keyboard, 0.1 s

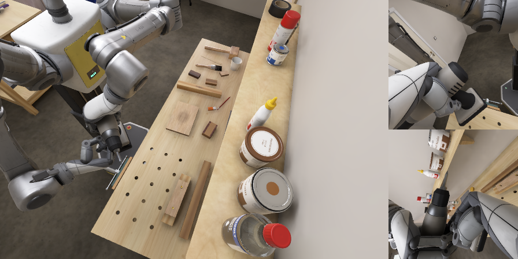R -213 528 263, 23 -15 96, 85 51 -13, 0, tips 23 48 87, 19 48 133, 6 47 80, -11 43 71. L -231 532 301, 0 100 0, 93 0 38, 25, tips 14 -24 133, 28 -64 135, 6 -66 136, -11 -58 130. Camera 1054, 9 87 48, 99 -10 0

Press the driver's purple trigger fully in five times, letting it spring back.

R> a2 w4 index 0 1 1 L> w1 x15 ring 0 1 0
